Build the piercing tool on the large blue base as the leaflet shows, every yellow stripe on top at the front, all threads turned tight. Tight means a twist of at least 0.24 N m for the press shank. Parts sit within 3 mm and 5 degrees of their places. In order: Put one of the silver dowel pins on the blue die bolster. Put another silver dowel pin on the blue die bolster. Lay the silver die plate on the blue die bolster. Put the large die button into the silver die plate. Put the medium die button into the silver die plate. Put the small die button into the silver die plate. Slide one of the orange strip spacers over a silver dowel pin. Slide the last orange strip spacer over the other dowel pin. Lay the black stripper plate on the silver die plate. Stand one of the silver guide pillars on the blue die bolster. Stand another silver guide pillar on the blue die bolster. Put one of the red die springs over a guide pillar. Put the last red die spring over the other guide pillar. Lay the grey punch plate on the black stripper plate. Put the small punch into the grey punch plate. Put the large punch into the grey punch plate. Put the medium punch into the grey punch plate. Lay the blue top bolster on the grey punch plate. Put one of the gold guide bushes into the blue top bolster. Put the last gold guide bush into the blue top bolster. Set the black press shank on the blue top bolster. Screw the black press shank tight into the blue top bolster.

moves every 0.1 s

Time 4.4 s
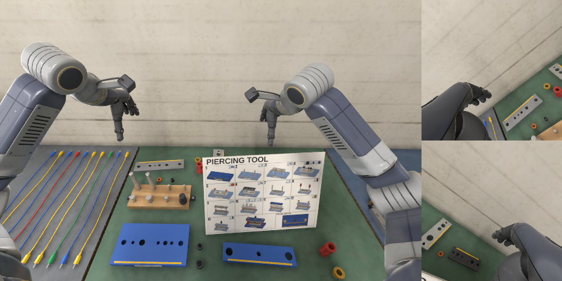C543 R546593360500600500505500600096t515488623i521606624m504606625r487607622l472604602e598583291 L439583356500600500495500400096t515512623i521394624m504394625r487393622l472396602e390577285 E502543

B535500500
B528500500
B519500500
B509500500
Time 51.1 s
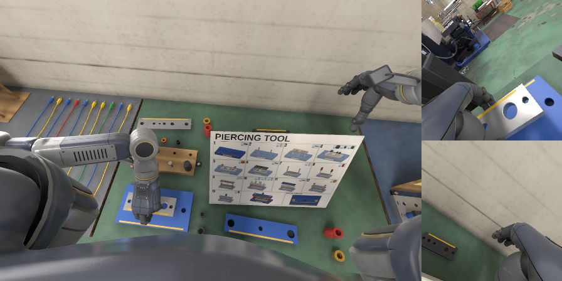C562 R589591321500600500515500599096t515488623i521606624m504606625r487607622l472604602e619591247 L451651273500600500513500599050t515485624i524421625m507420626r490457556l478458551e387582285 E508562

L500502498501500499500
L500503499
L500502499
L500502499
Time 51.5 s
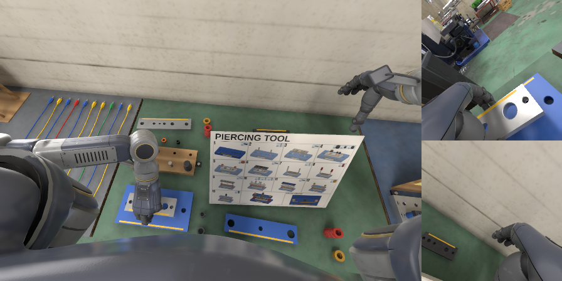C562 R589591321500600500515500599096t515488623i521606624m504606625r487607622l472604602e619591247 L451653273501600500513500599050t515485624i524421625m507420626r490457556l478458551e387583285 E508562

L500501499
hold
hold
hold
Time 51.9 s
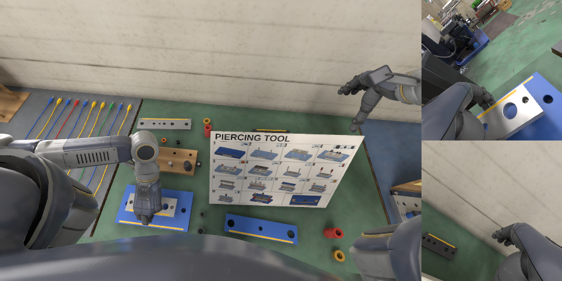C562 R589591321500600500515500599096t515488623i521606624m504606625r487607622l472604602e619591247 L451654273501600500513500599050t515485624i524421625m507420626r490457556l478458551e387583285 E508562

L500499498
L500503499
L500505499
L500506499
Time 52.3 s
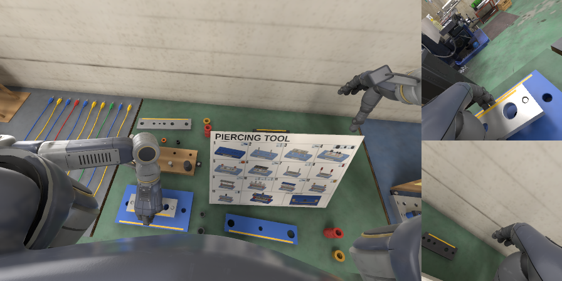C562 R589591321500600500515500599096t515488623i521606624m504606625r487607622l472604602e619591247 L451657273501600500513500599050t515485624i524421625m507420626r490457556l478458551e388584284 E508562

L500507499
L500507499
L500506498
L500505498
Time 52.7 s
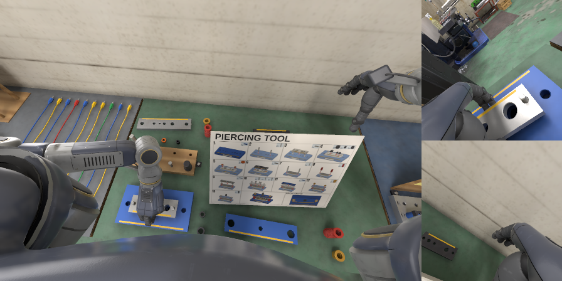C562 R589591321500600500515500599096t515488623i521606624m504606625r487607622l472604602e619591247 L451661273501600500513500599050t516485624i524421625m507420626r490457556l478458551e388586284 E508562

L500503499
L500501499
L500499499
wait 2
L500500499t501483497i499508499m499508498
Lt500501500i500501500m500501500
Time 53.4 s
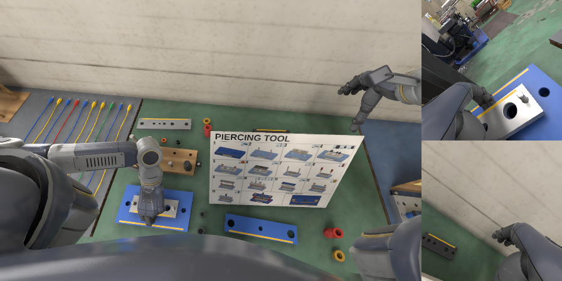C562 R589591321500600500515500599096t515488623i521606624m504606625r487607622l472604602e619591247 L451663273501600500513500599051t516486624i524420625m507420626r490457556l478458551e389587285 E508562

L500498499t500501500i500498500m500499500
L500497499t500502500i500497500m500497500
L500492499t500502500i500496500m500496500
L500485499t500508500i500493500m500493500r500501502l500501501
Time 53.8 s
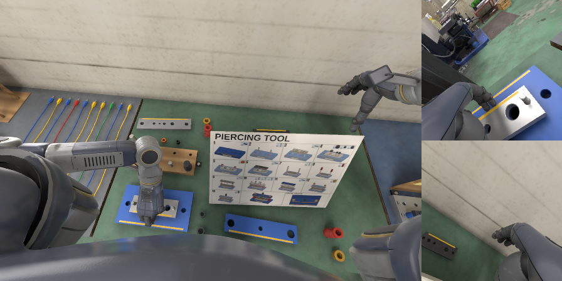C562 R589591321500600500515500599096t515488623i521606624m504606625r487607622l472604602e618591247 L451660273501600500513500599058t516489624i524416625m507417626r490457556l478458551e388586285 E508562

L503473498500498500500t500510500i500492500m500492500r501504504l501502505
L508463495500496500500t500507500i500495500m500495500r500501505l500501503
L519462490500493500500t499502500r500501503l501502505
L533467484500489500500t499499500i499500500r500499504l500500503
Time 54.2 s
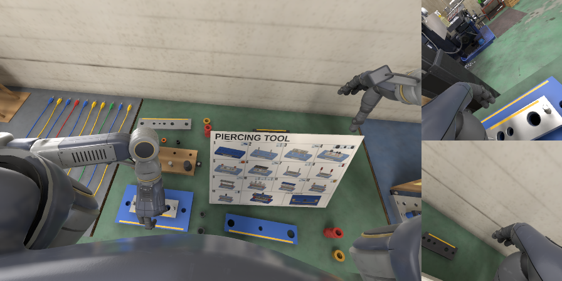C562 R589591321500600500515500599096t515488623i521606624m504606625r487607622l472604602e619591247 L458645270501600500505500600072t515497624i524410625m507410626r490459561l478460556e388584285 E508562

L545479478500485500500r500500504
L552491474500482500500t500499500l500500502
L554504473500482500500r500500502
L551515475500482500500r500500502
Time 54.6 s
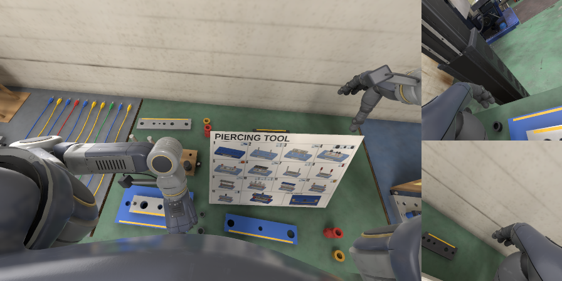C562 R589591321500600500515500599096t515488623i521606624m504606625r487607622l472604602e618591247 L480643259500600501479499598071t515496624i523410625m507410626r490459565l478460558e401598292 E508562

L541527480500484500500l501500501
L528536485500488499500r500501501
L515536491500493499500
L506530496500496499500l500501501
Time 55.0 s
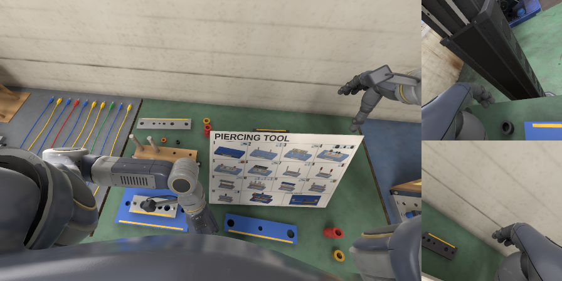C562 R589591321500600500515500599096t515488623i521606624m504606625r487607622l472604602e618591247 L491657254499600500464500593071t515496624i523410625m507410626r490460566l479460559e409607290 E508562

L501522499
L499514500e498502495
L499507499
hold
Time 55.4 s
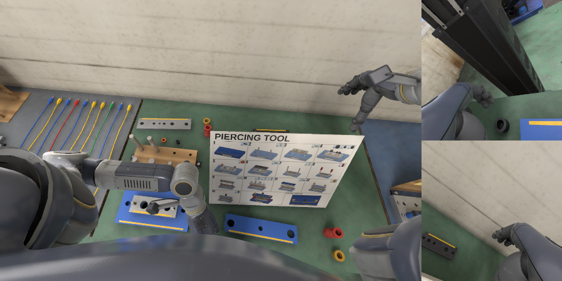C562 R589591321500600500515500599096t515488623i521606624m504606625r487607622l472604602e618591247 L491663254500600500463500593071t515496624i523410625m507410626r490460566l478461560e409608288 E508562

hold
hold
L499506500t500495500i500505500m499505500
L499511500
L500512499m500505500
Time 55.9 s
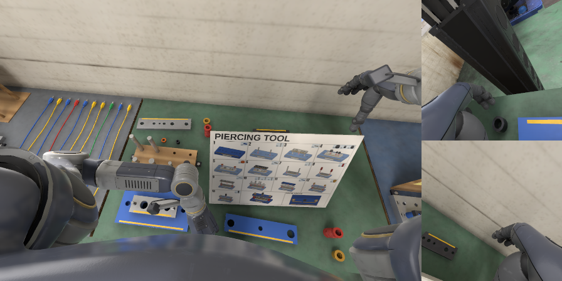C562 R589591321500600500515500599096t515488623i521606624m504606625r487607622l472604602e618591247 L491665254500600500463500593064t515493624i523414625m506414626r490460566l478461560e409608288 E508562

L500510499t500496500i500505500m500505500
L499506499t500496500i500505500m500505500
Lt500496500i500505500m500506500
Lt500496500i500505500m500506500
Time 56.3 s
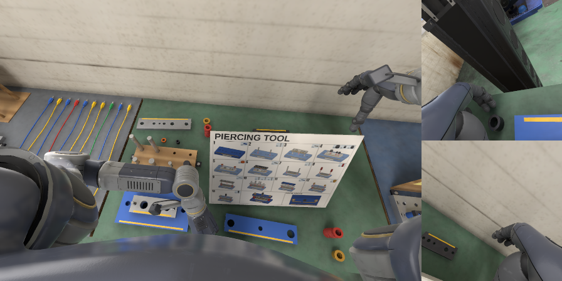C562 R589591321500600500515500599096t515488623i521606624m504606625r487607622l472604602e618591247 L491668254500600500463500593054t515489624i523419625m506420626r490460566l478461560e409609288 E508562

Lt500496500i500505500m500506500
Lt500496500i500505500m500506500
Lt500496500i500505500m500506500
Lt500496500i500505500m500506500
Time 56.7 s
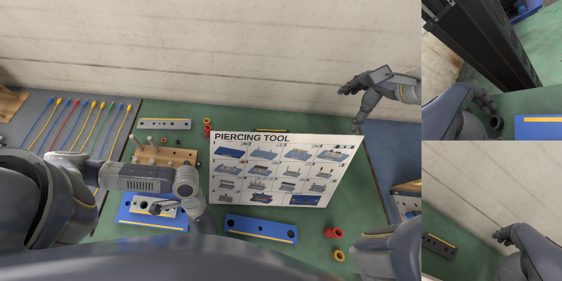C562 R589591321500600500515500599096t515488623i521606624m504606625r487607622l472604602e618591247 L491668254500600500463500593043t515484624i523426625m506428626r490460566l478461560e409608288 E508562

Lt500496500i500505500m500506500
Lt500495500i500505500m500506500
Lt500495500i500505500m500506500
Lt500495500i500505500m500506500
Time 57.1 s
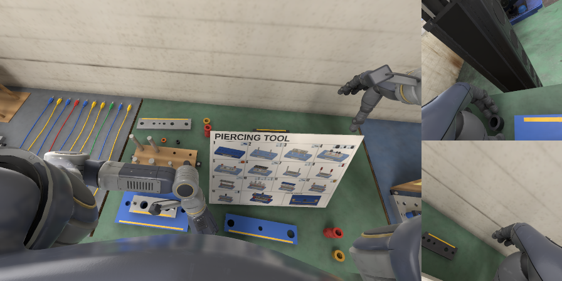C562 R589591321500600500515500599096t515488623i521606624m504606625r487607622l472604602e618591247 L491668254500600500463500593031t515479625i523432626m506435626r490460566l478461560e409608288 E508562

Lt500495500i500505500m500506499
Lt500495500i500505500m500506499
Lt500495500i500505500m500506500
Lt500499500i500506500m500501500
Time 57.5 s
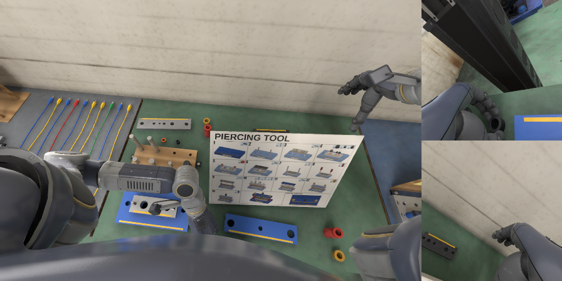C562 R589591321500600500515500599096t515488623i521606624m504606625r487607622l472604602e618591247 L491668254500600500463500593021t515475625i523438626m506440626r490460566l478461560e409608288 E508562

Li500506500m500500499
Lt500495499i500501499m500504498
Lt500490498i500501499m500506498r500500499l501500499
Lt501489498i500501499r500500497l501500497
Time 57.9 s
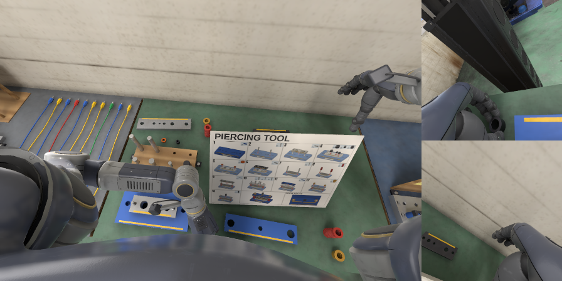C562 R589591321500600500515500599096t515488623i521606624m504606625r487607622l472604602e618591247 L491668254500600500463500593020t515475625i524440625m506441626r490460566l479461560e409609288 E508562

Li499503499
Lr500500497l501500497
Lt500491498r500500497l500500497
hold
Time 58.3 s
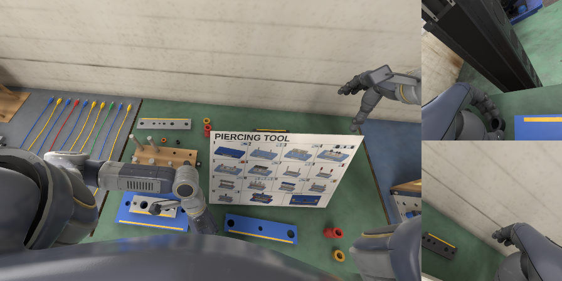C562 R589591321500600500515500599096t515488623i521606624m504606625r487607622l472604602e618591247 L491668254500600500463500593019t515474625i523440625m507441626r490460562l479461556e409608288 E508562

L500500499r500499497l500499498
L500497499t500490498i500504499
L500492499r500499498l500499498
L498485499m499506498
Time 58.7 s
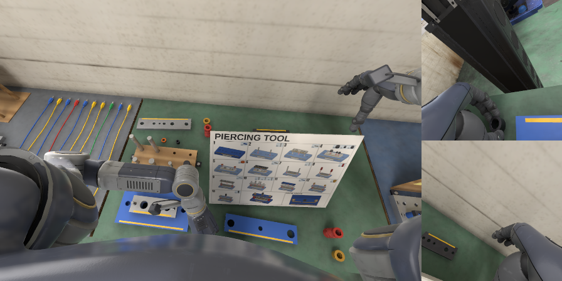C562 R589591321500600500515500599096t515488623i521606624m504606625r487607622l472604602e618591247 L491666254500600500463500593019t515474625i524440626m507441626r490459559l479460554e409608288 E508562

L496478500r500499498l500499499
L488472504l500499499e488489500
L476468509t501490498e476480498
L463471514t501489497r499499499l500499499e464468494
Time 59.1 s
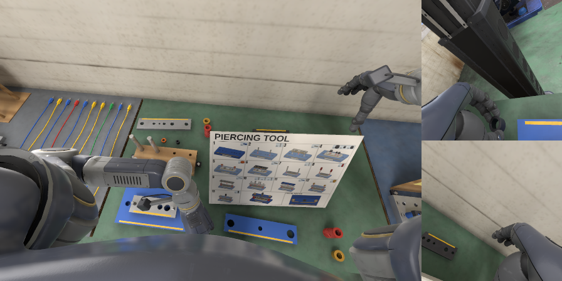C562 R589591321500600500515500599096t515488623i521606624m504606625r487607622l472604602e618591247 L486655256501600500463500593019t515474625i524440626m506441626r490458557l478459552e403603288 E508562

L452479518i499505498e456457485
L446487521r499499499e456452474
L444493521r500499499e461452467
L445498521499501501500e469457466
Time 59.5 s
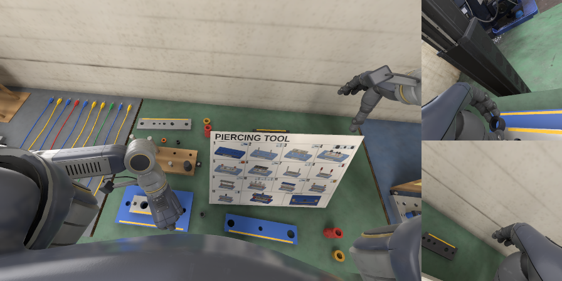C562 R589591321500600500515500599096t515488623i521606624m504606625r487607622l472604602e619591247 L464648266501600500463500593019t516474624i524440625m506441626r490457557l478458552e384583277 E508562

L447502520
L456507517
L469514513
L482517507
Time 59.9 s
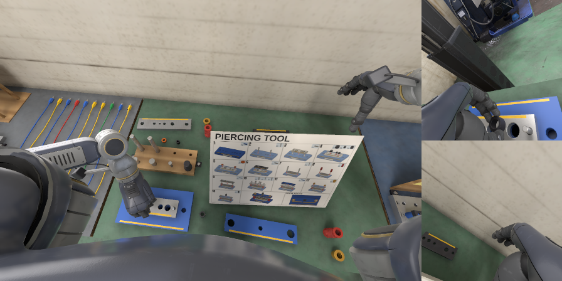C562 R589591321500600500515500599096t515488623i521606624m504606625r487607622l472604602e619591247 L445651274500600499464501593019t516474624i524440625m506441626r490457556l478458551e377572266 E508562

L492515502
L498510500
hold
hold
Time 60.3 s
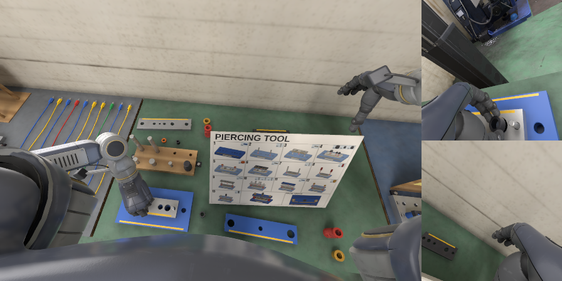C562 R589592321500600500515500599096t515488623i521606624m504606625r487607622l472604602e618591247 L443656274500600499464501593019t516474624i524440625m506441626r490457556l478458551e378574266 E508562

hold
L500502499
L501504498
L502505498
